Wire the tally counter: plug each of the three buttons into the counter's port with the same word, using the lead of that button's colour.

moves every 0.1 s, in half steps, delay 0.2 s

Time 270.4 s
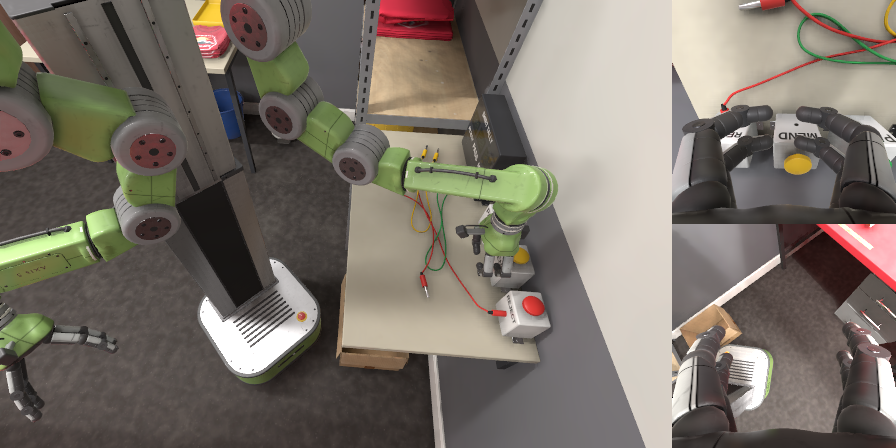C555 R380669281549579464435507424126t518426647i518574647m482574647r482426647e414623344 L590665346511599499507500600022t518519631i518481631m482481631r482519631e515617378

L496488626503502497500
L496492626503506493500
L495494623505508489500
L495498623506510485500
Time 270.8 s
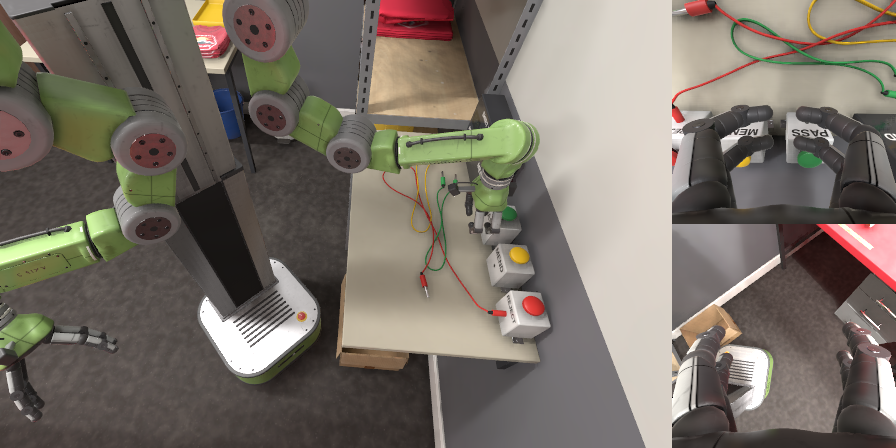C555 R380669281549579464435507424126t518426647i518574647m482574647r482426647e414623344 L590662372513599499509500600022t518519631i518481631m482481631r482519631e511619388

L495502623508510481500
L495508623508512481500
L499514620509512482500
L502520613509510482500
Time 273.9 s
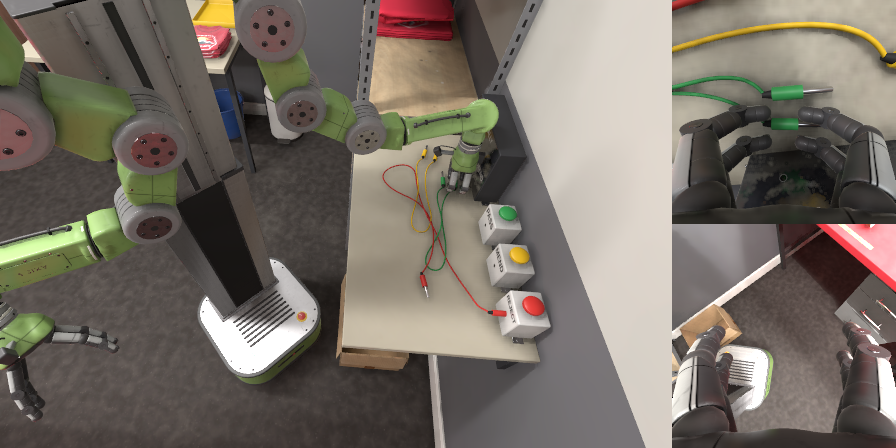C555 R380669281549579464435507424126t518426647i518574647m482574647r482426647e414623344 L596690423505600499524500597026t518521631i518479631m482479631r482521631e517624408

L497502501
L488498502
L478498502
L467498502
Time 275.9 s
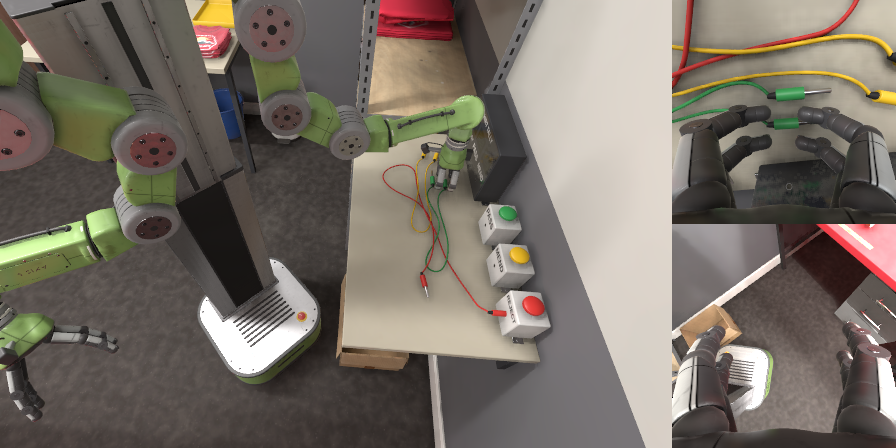C555 R380669281549579464435507424126t518426647i518574647m482574647r482426647e414623344 L587686423506600499524499597025t518520631i518479631m482479631r482520631e508627407

L498480499504450484500t500501501i500500501m500499501r500501501
L497488503503442482500
L496488505499440480500
L494490504498438480500
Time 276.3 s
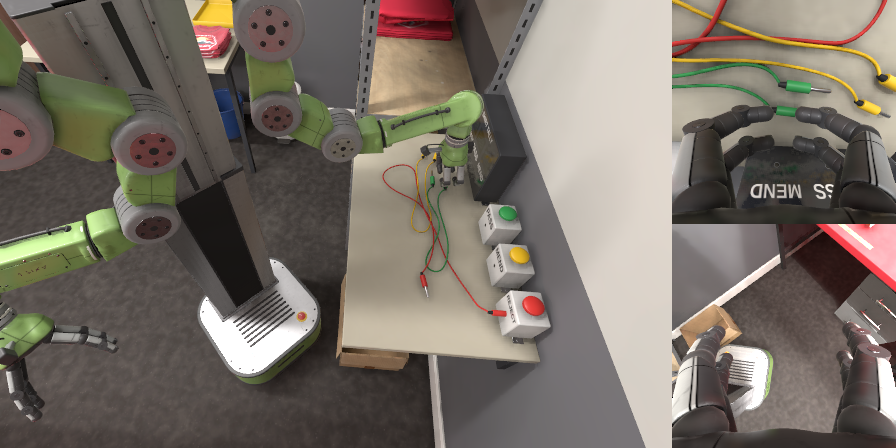C555 R380669281549579464435507425126t518426647i518574647m482574647r482426647e414623344 L587681422514599505493496600021t518518630i518482630m482482630r482518630e504628405

L494490504495438481500
L493490501492438482500
L491490501490438481500
L492492499490440483500
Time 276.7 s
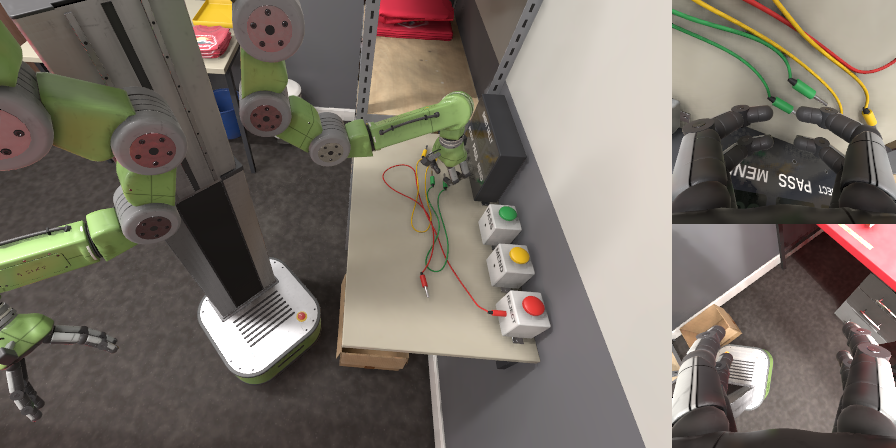C555 R380669281549579464435507425126t518426647i518574647m482574647r482426647e414623344 L587679423524596511450502587022t518519631i518481631m482481631r482519631e497629403

L490496498487440484500
L490496498485440483500
L491498496484440485500
L493500497486448488500
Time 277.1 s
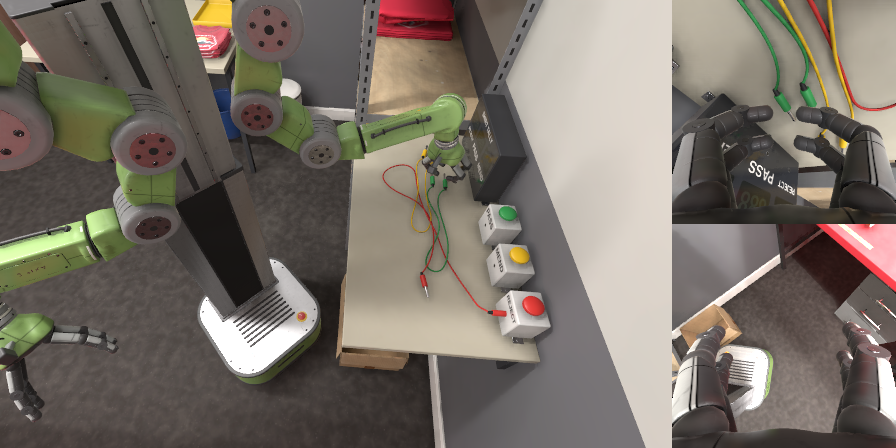C555 R380669281549579464435507424126t518426647i518574647m482574647r482426647e414623344 L585677423530594515419517557022t518519631i518481631m482481631r482519631e492630402

L494504498487456490500
L496504500490470494500
L497504501493482495500
L498504504497492497500
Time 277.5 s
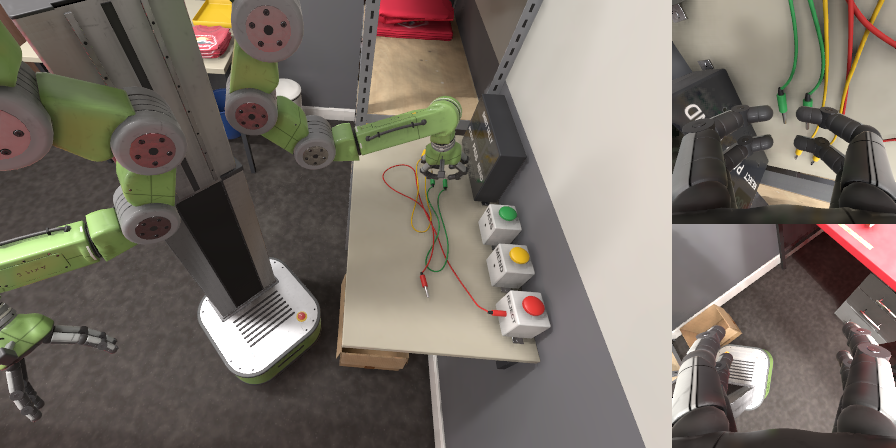C555 R380669281549579464435507424126t518426647i518574647m482574647r482426647e414623344 L584678423532593517407528523022t518519631i518481631m482481631r482519631e489630401

L498506504
hold
L499500502
L499498502500500500500
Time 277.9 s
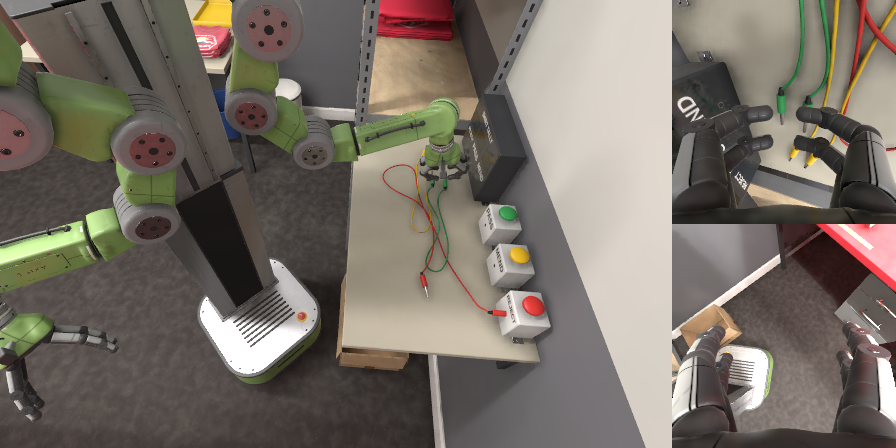C555 R380669281549579464435507424126t518426647i518574647m482574647r482426647e414623344 L584679423533593517406530517022t518519631i518481631m482481631r482519631e488630401

hold
L500500500499500502500
L503504499499498508500
L509510499500498517500
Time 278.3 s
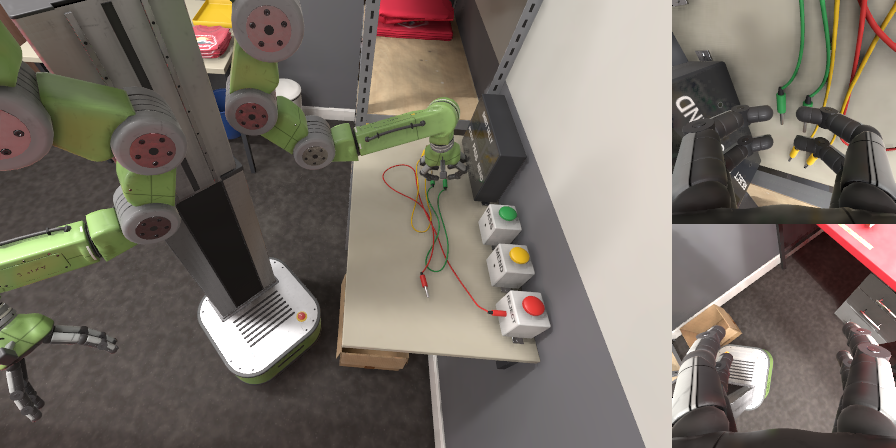C555 R380669281549579464435507424126t518426647i518574647m482574647r482426647e414623344 L584679424532593517406530517022t518519631i518481631m482481631r482519631e489630401

L516520498498498527500
L519528497497498533500e584480511
L520530499496498535500e589476510
L515528500498498532500e581472509
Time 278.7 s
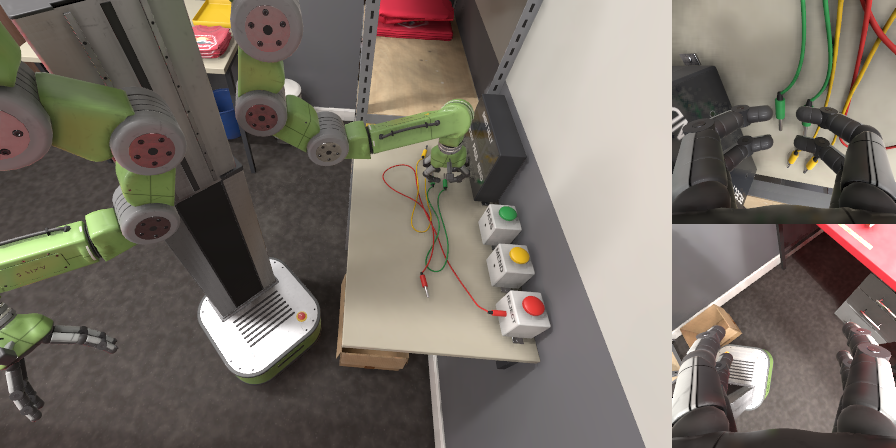C555 R379669281549579464435507424126t518426647i518574647m482574647r482426647e414623344 L586682423518597516402516515022t518519631i518481631m482481631r482519631e497628402

L509520499497498523500e560476507
L501516498498498514500e535486504
Re500498500 L498514499e516498502
L497516501t500497500i500503500m500503500r500497500
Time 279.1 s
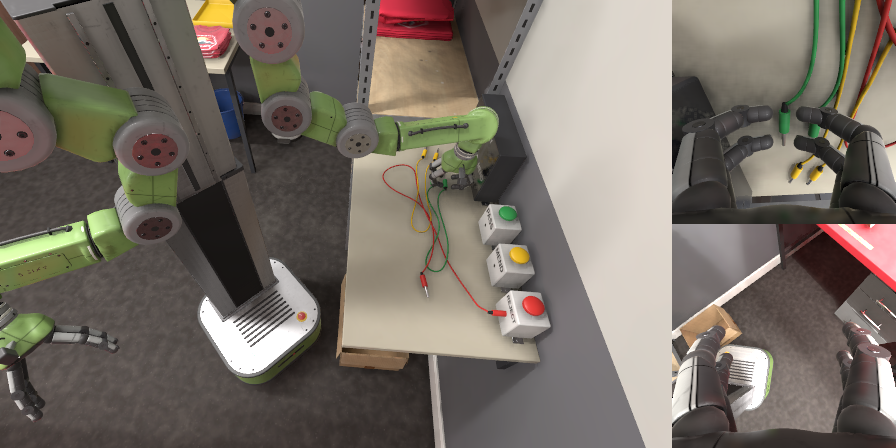C555 R380669281549579464435507424126t518426647i518574647m482574647r482426647e414623344 L589688423498599515401496514022t518519631i518481631m482481631r482519631e513623404

L497512501t500495500i500505500m500505500r500495500
Lt500495500i500505500m500505500r500495500
L498500499t500496500i500505500m500505500r500495500
Lt500497500i500505500m500505500r500495500
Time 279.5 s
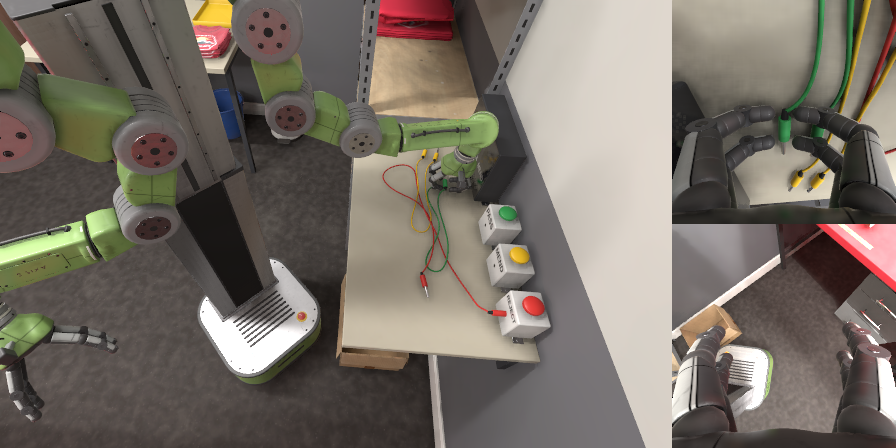C555 R380669281549579464435507424126t518426647i518574647m482574647r482426647e414623344 L589691423496599515401494513016t518516631i518484631m482484631r482516631e515623404

Lt500497500i500505500m500505500r500495500
Lt500497500i500505500m500505500r500495500
Lt500496500i500500499m500501500r500500499
Lt500496499i500499499m500500499r500500499
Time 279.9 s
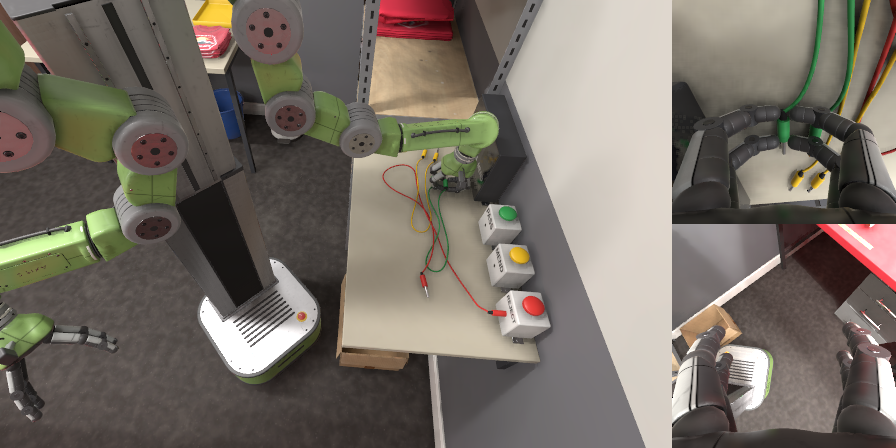C555 R380669281549579464435507424126t518426647i518574647m482574647r482426647e414623344 L589691423496599515401494513008t518512631i518489631m482488632r482512631e515623404

Lt500495499
Lt500495499
hold
Lt500496500
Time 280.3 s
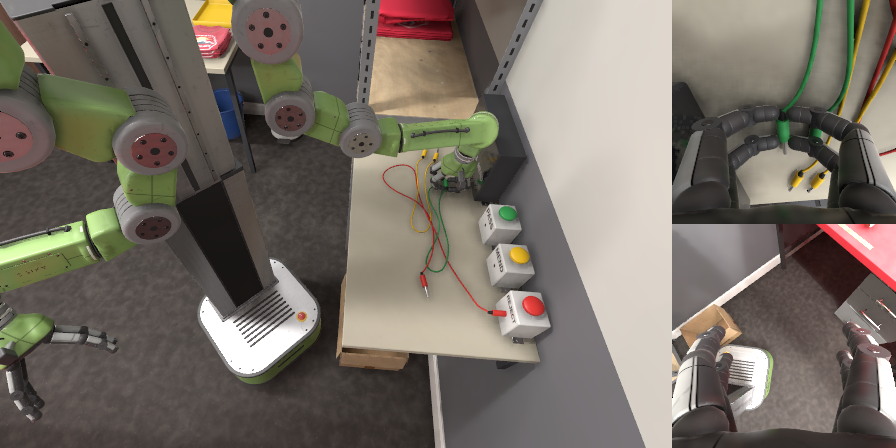C555 R380669281549579464435507424126t518426647i518574647m482574647r482426647e414623344 L589691423496599515401494513006t518509631i518487631m482488631r482513631e515623404

Lt500496500i500501500
Lt500499498i500504498m500503498r500497498
Lt500492493i500516491m500515491r500486492
Lt500485487i500525482m500525482r500476483
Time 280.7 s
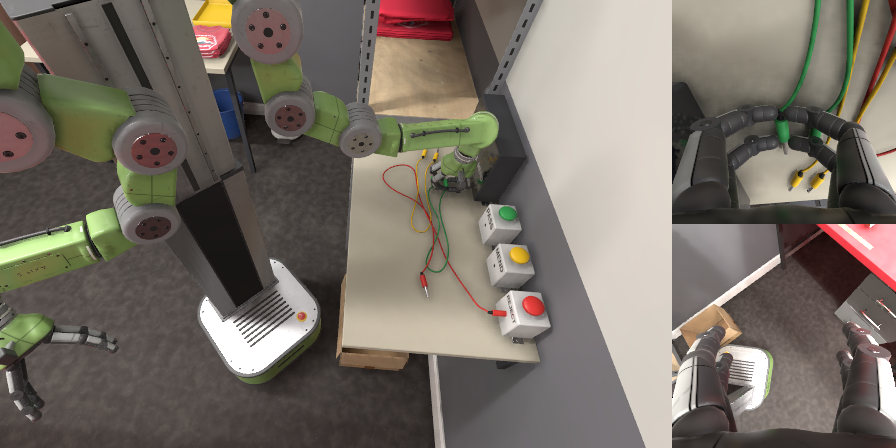C555 R380669281549579464435507424126t518426647i518574647m482574647r482426647e414623344 L589691423496599515401494513004t518506632i518486631m482487631r482513631e515623404

Lt500482485i500528478m500529477r500472478
Li500527480r500472479
Lt500483487
Li500526481
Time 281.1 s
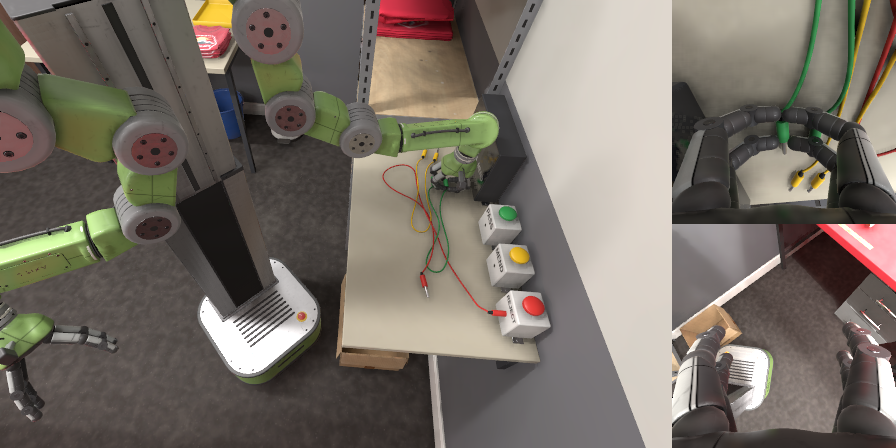C555 R380669281549579464435507424126t518426647i518574647m482574647r482426647e414623344 L589691423496599515401494513000t518505629i518489629m482487631r482512630e515623404

hold
hold
L497496501
L494490500
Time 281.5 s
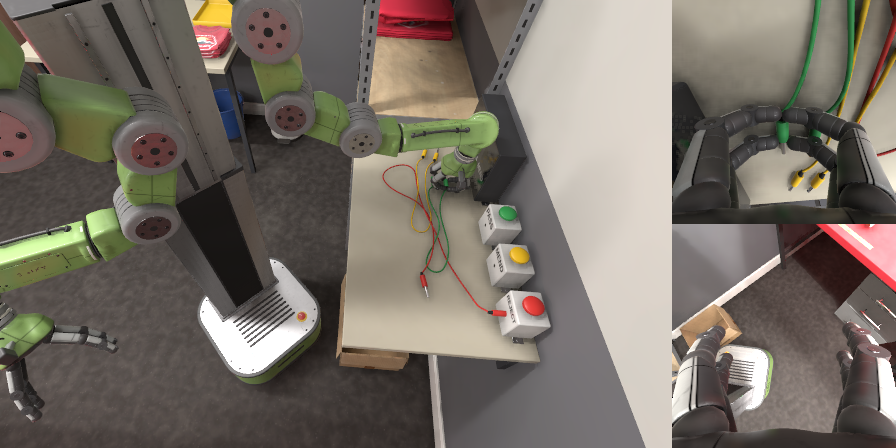C555 R380669281549579464435507424126t518426647i518574647m482574647r482426647e414623344 L589691423496599515401494513000t518505630i518490629m482487631r482512630e515623404

L490482498
L484470496
L480460492498504499500
L474454483497512497500
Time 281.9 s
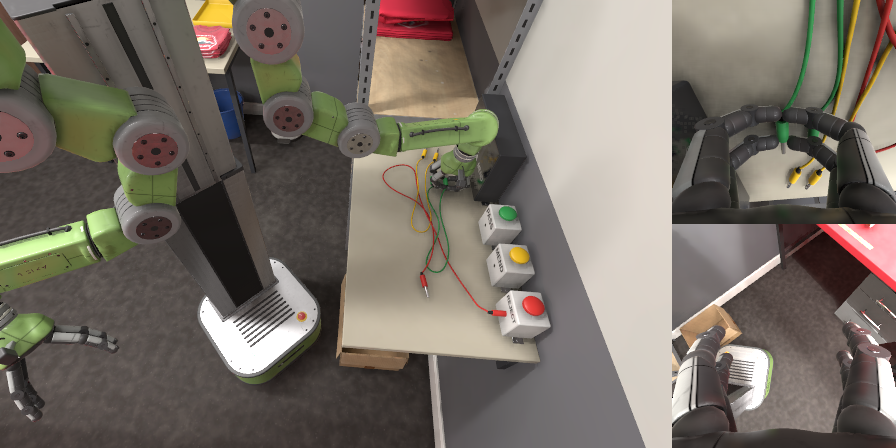C555 R380669281549579464435507424126t518426647i518574647m482574647r482426647e414623344 L588689423497599515401495514000t518505630i518490629m482487631r482511630e514623404

L471454475494524493500
L470460466493538491500
L472468458492546488500
L474476453493554486500
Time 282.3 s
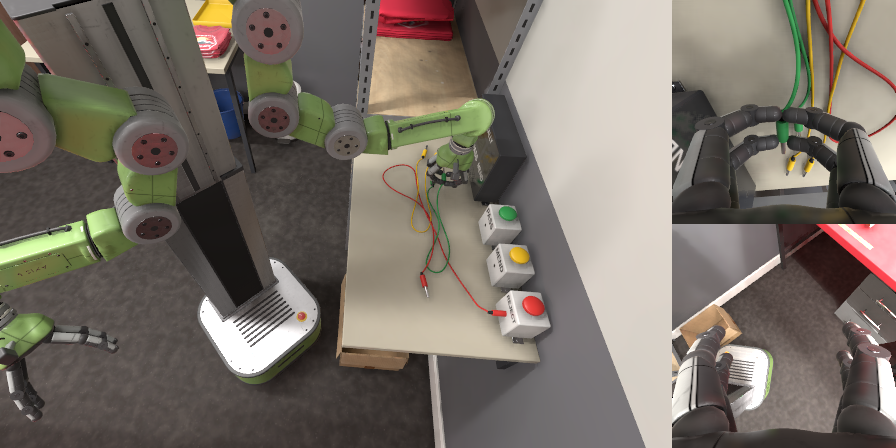C555 R380669281549579464435507425126t518426647i518574647m482574647r482426647e414623344 L583680419502599512403499526000t518505630i518490629m482487631r482511630e507623403

L475480449495556485500
L477486445497558486500
L481490440501558487500
L484498438503558488500
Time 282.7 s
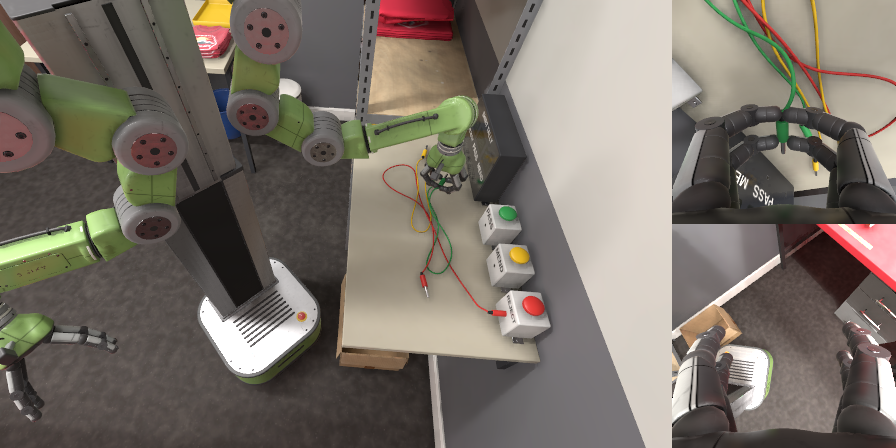C555 R380669281549579464435507425126t518426647i518574647m482574647r482426647e414623344 L578675408516599505421510560000t518505630i518490629m482487631r482511630e494627400

L489502437505556489500
L493510437506556490500
L500514437511556489500
L512522440512556492500
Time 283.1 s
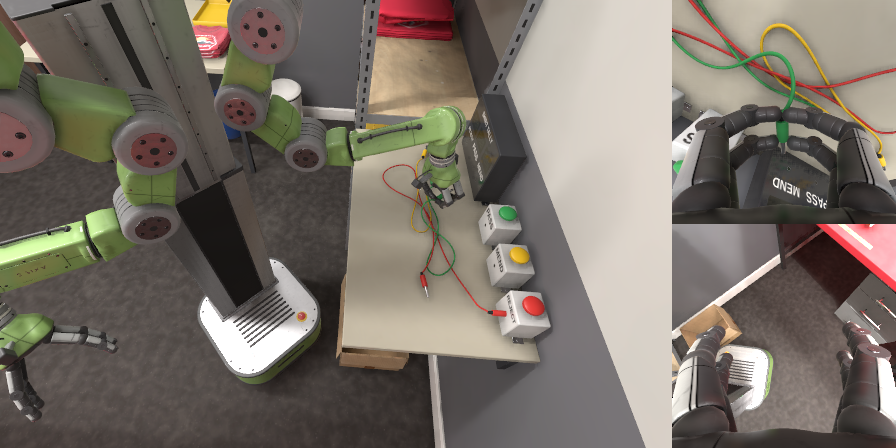C555 R380669281549579464435507425126t518426647i518574647m482574647r482426647e414623344 L576675395525597499453513587000t518505630i518490629m482487631r482511630e485630398

L521524448511552494500
L528524462510546496500
L529522475510538496500
L524516488508526497500
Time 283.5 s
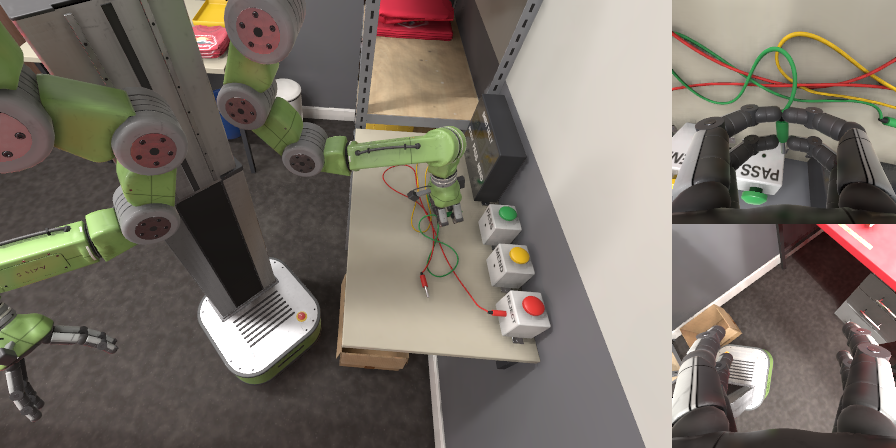C555 R379669281549579464435507424126t518426647i518574647m482574647r482426647e414623344 L578679384529596497486507599000t518505630i518490629m482487631r482511630e485632397

L515510495503516497500
L510504497
L506502500
hold
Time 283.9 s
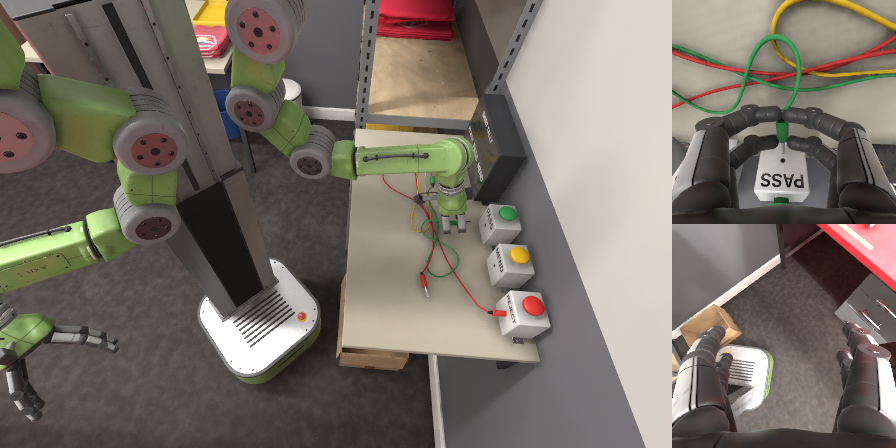C555 R380669281549579464435507424126t518426647i518574647m482574647r482426647e414623344 L584683381530595496508502600000t518505630i518490629m482487631r482511630e489633396

L500500500
hold
hold
L513498501503504508500e529478497
L527498502504506517500e559468492
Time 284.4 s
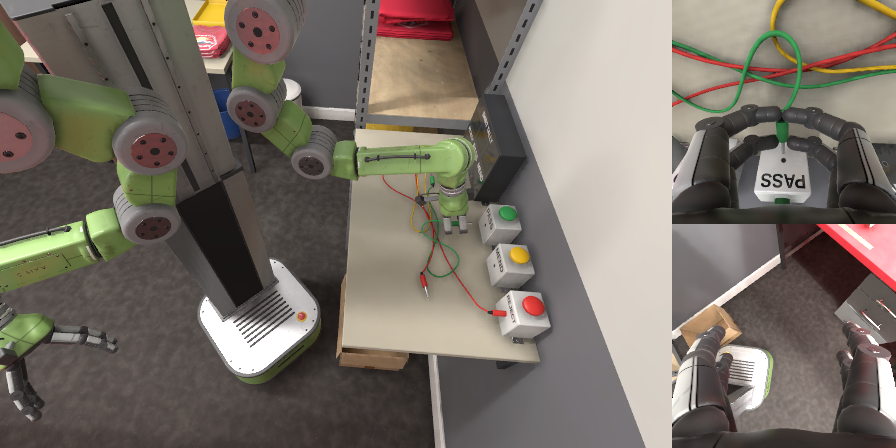C555 R380669281549579464435507424126t518426647i518574647m482574647r482426647e414623344 L585683380531595496508502600000t518505630i518490629m482487631r482511630e490633396

L536496502504506517500e570470492
L534500501503506514500e561480493
L530496499e548484494
L524496499501500503500e532490496
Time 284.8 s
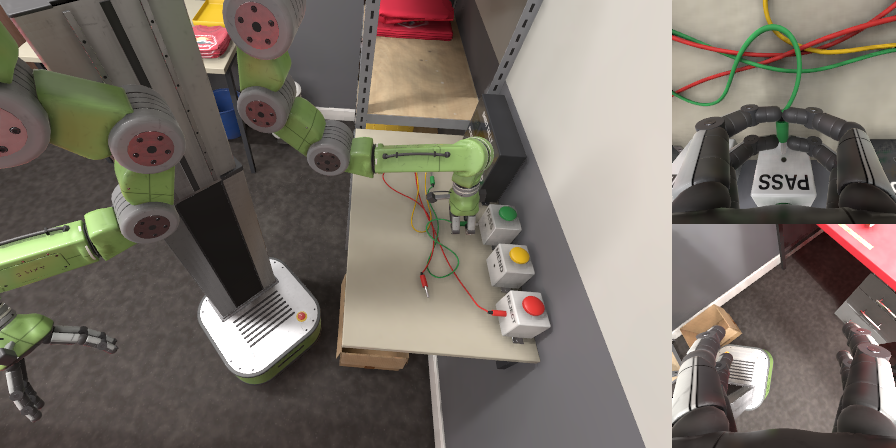C555 R380669281549579464435507424126t518426647i518574647m482574647r482426647e414622344 L590683381521598497511500599000t518505630i518490629m482487631r482511630e499628394

L520498499e525492497
L522496500500500500500e525492497
L524496499e527490498
L524498499e525492497
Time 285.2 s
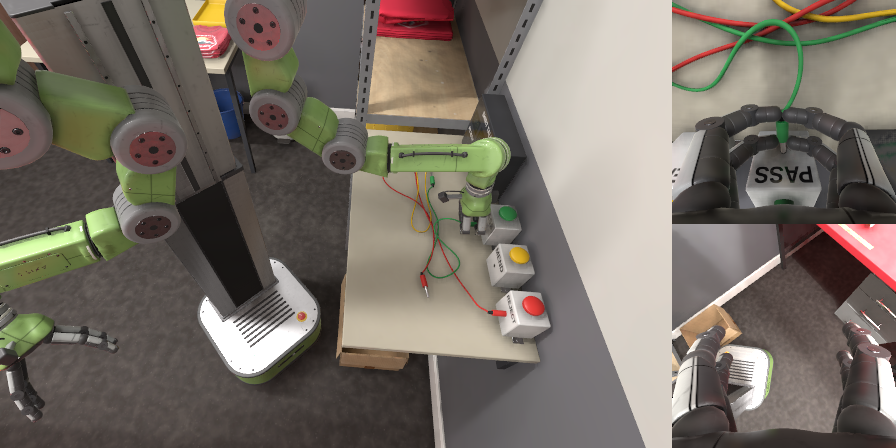C555 R380669281549579464435507424126t518426647i518574647m482574647r482426647e414622344 L596683380518598498512500599000t518505630i518490629m482487631r482511630e507626393

L518496499
hold
hold
L504498500
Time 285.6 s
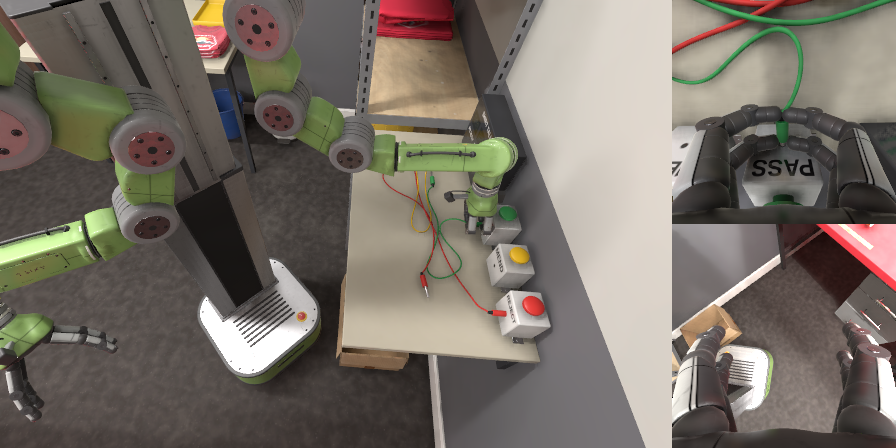C555 R379669281549579464435507424126t518426647i518574647m482574647r482426647e414623344 L599683380518598498512500599000t518505630i518490630m482487631r482511630e512624393

L503498499t501489491i500519487m500523484r500479486
L500498500t501501497i500506496m500510494r500493495
L498498499499500502500t500509501i500496501m500499499r500503500
L491500501501498503500t500510501i500494501m500497499r500505500
L482500501500498504500t500509502i500493502m500495500r500505501
L470500501500496506500t500507501i500495501m500496500
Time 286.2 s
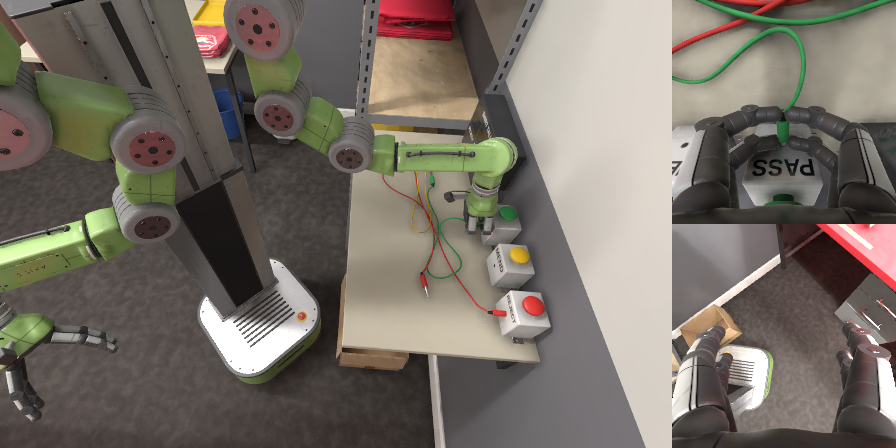C555 R380669281549579464435507424126t518426647i518574647m482574647r482426647e414622344 L599683380518598498512500599003t519509629i518490629m482488631r482512630e511624393

L465498501500496506500t500502500i500498500m500499500r500501500
L464500503501496507500
L470500501501496507500t500494500i500503500m500503500r500497500
L478500500t500493500i500505500m500505500r500495500
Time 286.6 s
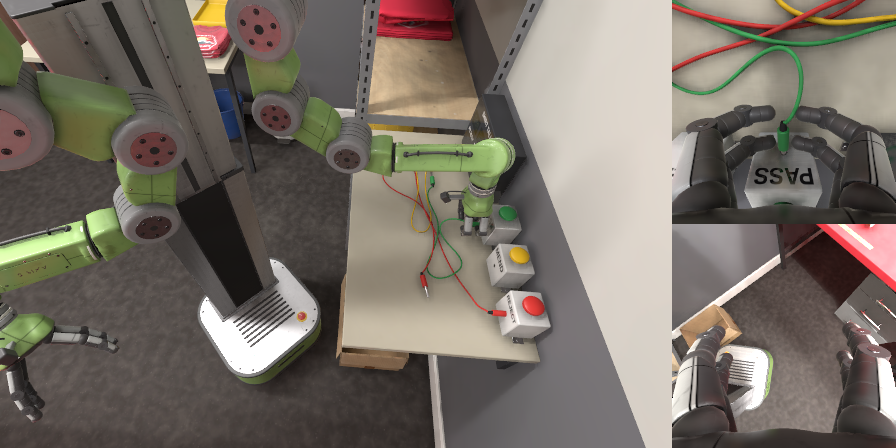C555 R380669281549579464435507424126t518426647i518574647m482574647r482426647e414622344 L595683380515599498510500600019t518518631i518483631m482484630r482517631e509625393

L487500499
L493500501499500502500t500496499i500505500m500505500r500495500
Lt500499498i500503498m500503498r500497498
L504498500t500493495i500513493m500512493r500487493
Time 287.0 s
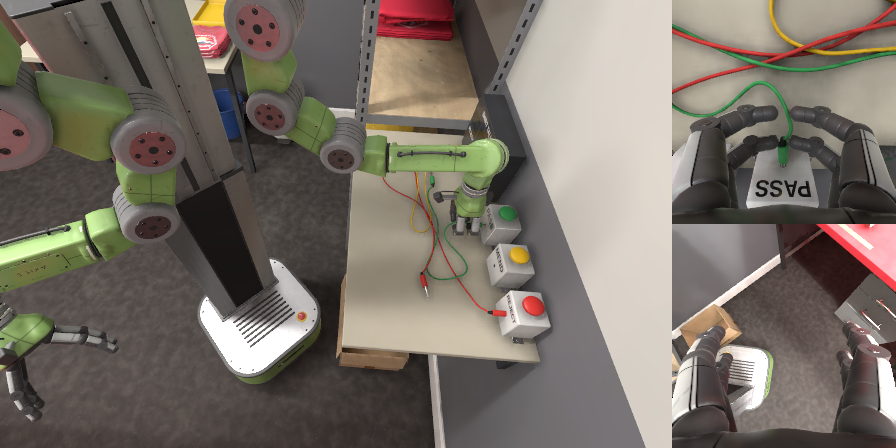C555 R380669281549579464435507424126t518426647i518574647m482574647r482426647e414622344 L589684380511599499508500600009t518512631i518487631m482487630r482513631e506625393

L512498498t500487491i500520486m500520486r500479485
L516498498t500487492i500519487m500520486
L522496498t500488493i500518488m500523485r500478485
L527494498t500486491i500521485m500525481r500475481
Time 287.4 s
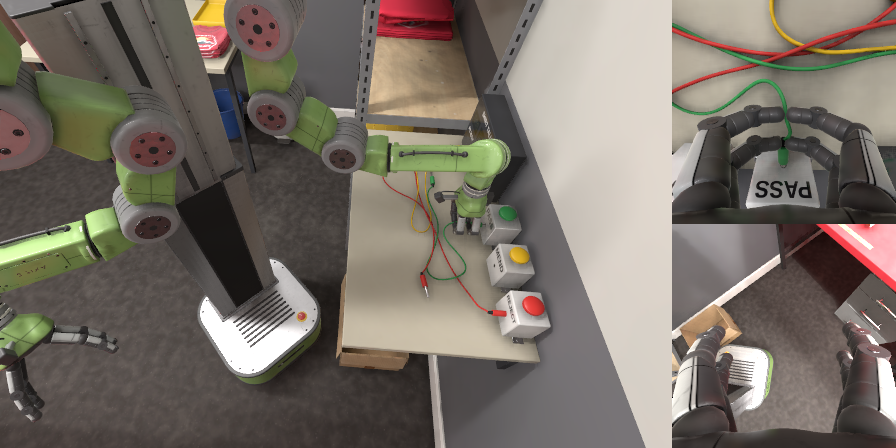C555 R380669281549579464435507424126t518426647i518574647m482574647r482426647e414622344 L590684380510600499508500600000t518508627i518494627m482490629r482509629e508625393

L531494498t500486491i500521484m500526481r500474481
Lt500485491i500522484m500527480r500474480
Lt500485490i500522483
Lr500473480
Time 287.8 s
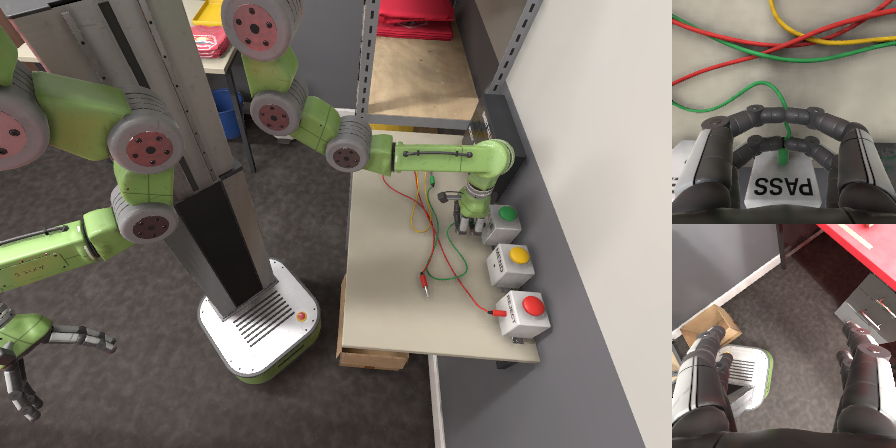C555 R379669281550579464435507424126t518426647i518574647m482574647r482426647e414622344 L592684380510600499508500600000t518506627i518495627m482491629r482508629e511624393

Lt500485489i500523482m500527479
hold
L504494500
L496494500
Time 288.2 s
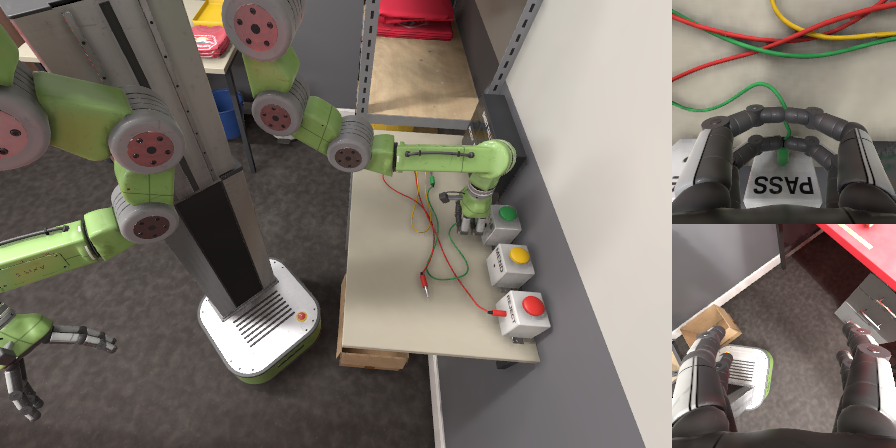C555 R379669281550579464435507424126t518426647i518574647m482574647r482426647e414622344 L593684380510600499508500600000t518506628i518495628m482492630r482508630e511623393

L494496500m500528478r500472478
Li500524482
hold
L496496500
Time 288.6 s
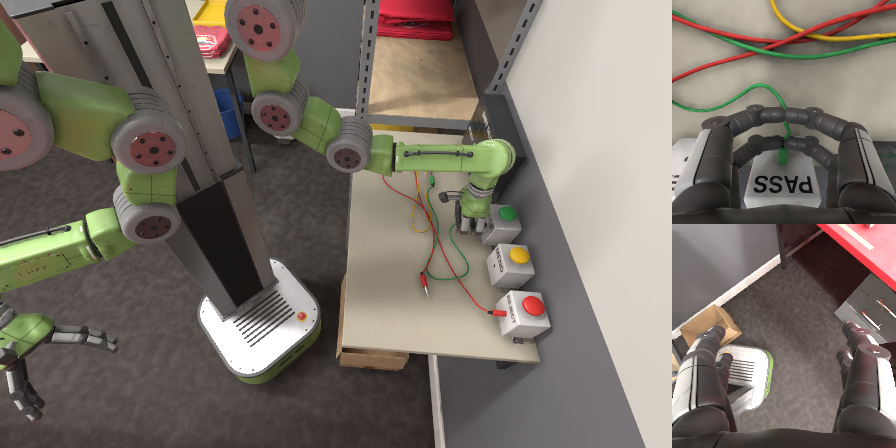C555 R380669281549579464435507424126t518426647i518574647m482574647r482426647e414622344 L592684380510599499508500600000t518505628i518495628m482492630r482508630e510624393

Lt500484489
Lm500528477
hold
Li500524481
hold
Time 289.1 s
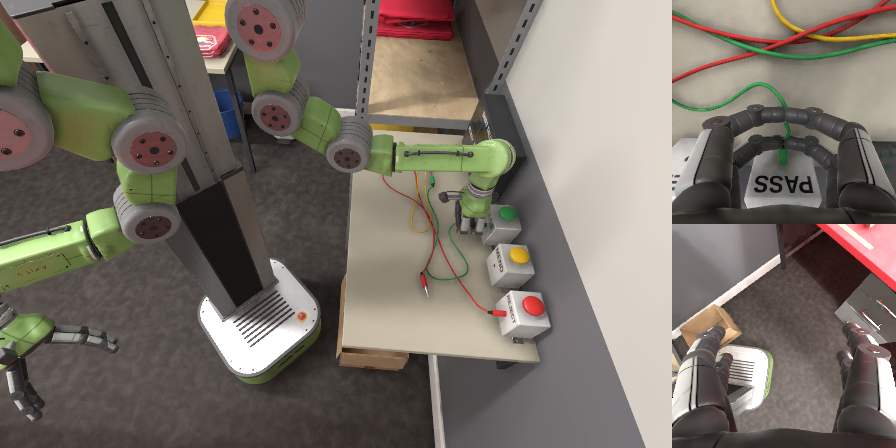C555 R380669281549579464435507424126t518426647i518574647m482574647r482426647e414622344 L592684380510599499508500600000t518505628i518495628m482492630r482508630e510624393

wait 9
Lt501487490i500521484m500525480r500475480
L493494501t500497496i500508493m500512490r500488490
L486488503t500509502i500492500m500496498r500504498
L474482507t500514503i500486502m500489500r500511500
L460470518t500514503i500483503m500488500r500512500
L452462532501498498500t500509501i500489502r500511501
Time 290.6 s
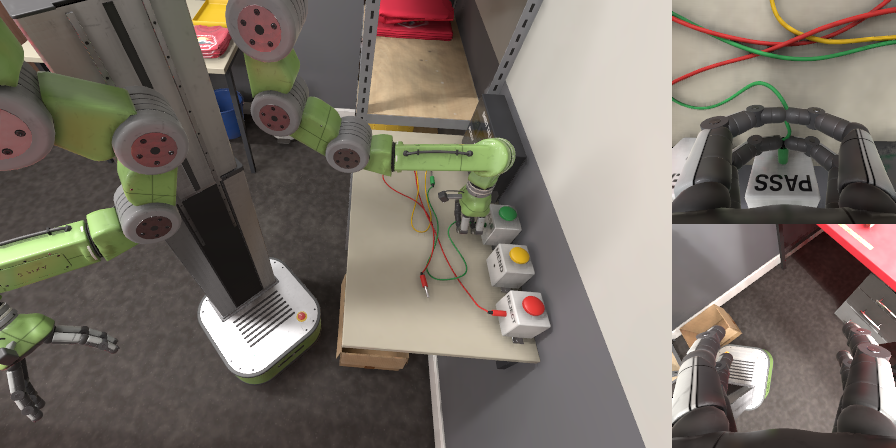C555 R380669281549579464435507424126t518426647i518574647m482574647r482426647e414622344 L592683380510599499508500600002t518510629i518492628m482490630r482510630e509624393

L455462553503488497500t500502500i500496501m500496501r500504501
L460468572505478493500m500500501
L471474587506466490500t500498500m500501500r500498500
L479480595507456488500i500501500
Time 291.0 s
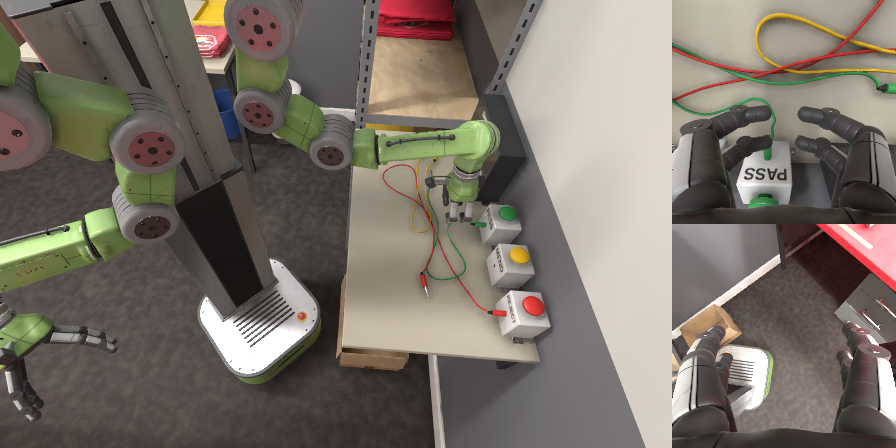C555 R379669281549579464435507425126t518426647i518574647m482574647r482426647e414622344 L583676388512599501503499600025t518520631i518480630m482480631r482521631e501625395

L484484597507448483500r500499500
L486488598506444481500
L490492599501442481500
L492496598499442482500
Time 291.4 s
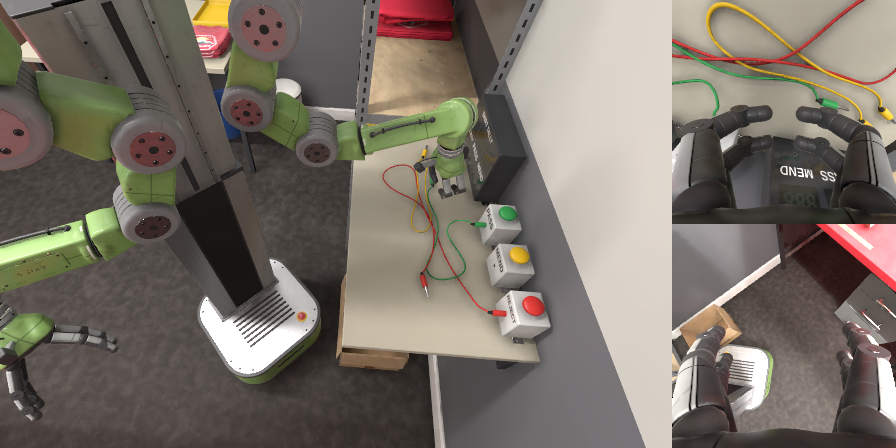C555 R380669281549579464435507424126t518426647i518574647m482574647r482426647e414622344 L579672406520598508475497597022t518519631i518481630m482481631r482519631e491626399

L497500598497444481500
L499504597495446481500
L504510597492444482500
L507514594490446483500
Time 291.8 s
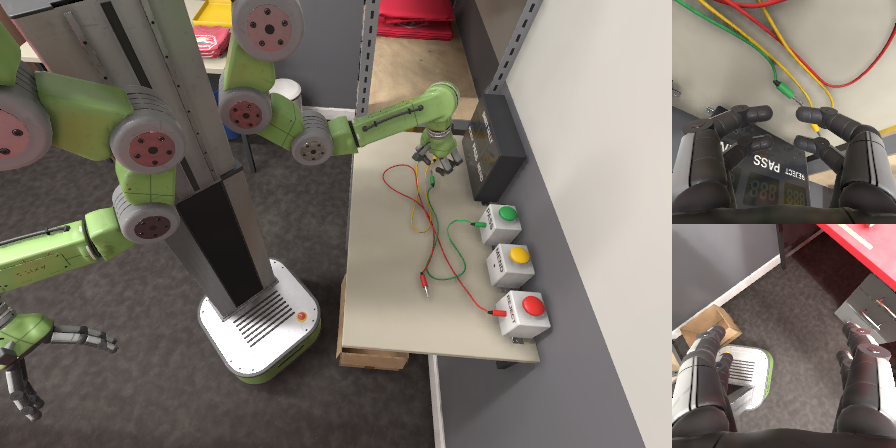C555 R380669281549579464435507424126t518426647i518574647m482574647r482426647e414622344 L579671429528594518435505576022t518519631i518481630m482481630r482519631e488627401

L512518583489452485500
L514520566490460487500
L512520544492472493500
L511516526495484496500
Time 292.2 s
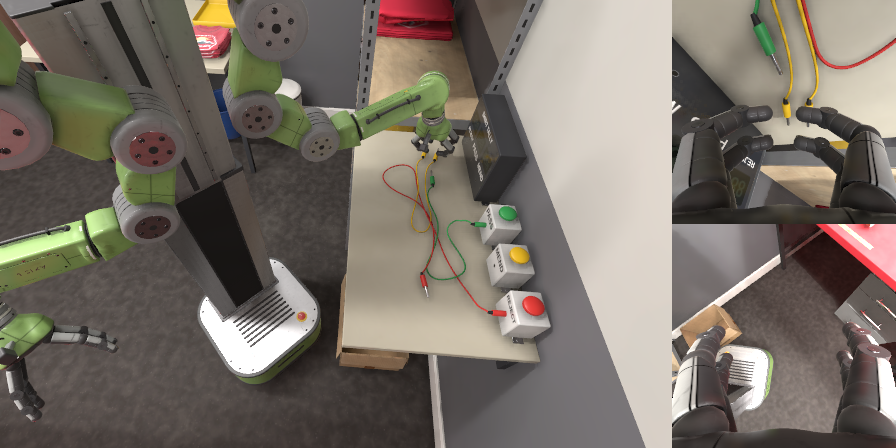C555 R380669281549579464435507424126t518426647i518574647m482574647r482426647e414622344 L581675447531593521414518547022t518519631i518481630m482481630r482519631e490628405

L508512512499492497500
L504506506
L501502503
hold
